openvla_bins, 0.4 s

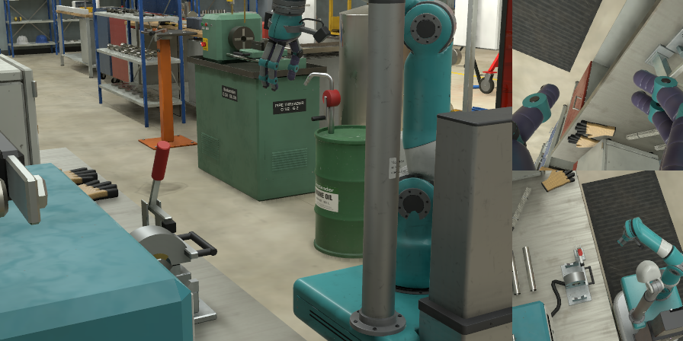R 46 -172 1424, -9 90 43, -56 31 -77, 57, tips 0 -38 122, 10 34 123, -10 34 123. Camera 1433, -1 -97 -25

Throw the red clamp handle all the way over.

91 144 110 148 78 120 122 128 129 128 128 128 128 128 128 128
